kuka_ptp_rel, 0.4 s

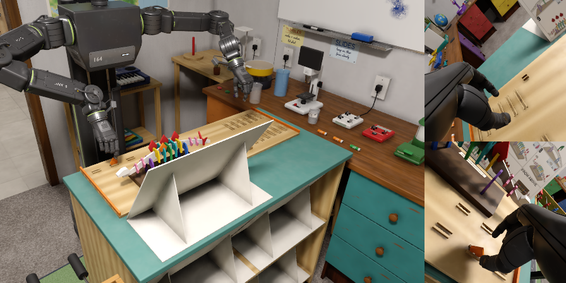R joints 92 52 -128 129 24 -64 102, 430 -175 64, 1 0 -100, 100 0 1, 20, tips 12 17 105, 13 62 106, 5 37 62, -8 34 55, -18 33 50. L joints 81 75 -88 112 59 -57 46, 517 341 176, 0 0 -100, -100 0 0, 18, tips 12 -18 105, 13 -61 106, 5 -36 62, -8 -33 56, -18 -33 50. Torso joints 736. Base. Camera 1406 -574 721, -65 57 -51, 64 77 4

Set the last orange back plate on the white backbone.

R: PTP_REL {A1 -4.86, A2 -0.22, A3 1.97, A4 -2.35, A5 -2.89, A6 0.42, A7 -0.08}
R: GRIP(12.3)
R: SET_thumb({thumb_x 0.0, thumb_y 6.3, thumb_z -0.1})
R: SET_index({index_x 0.0, index_y -5.5, index_z 0.1})
L: PTP_REL {A1 -0.30, A2 -0.09, A3 -0.17, A4 -0.08, A5 -0.39, A6 0.33, A7 0.24}
L: GRIP(18.0)
SET_torso({t1 2.9})
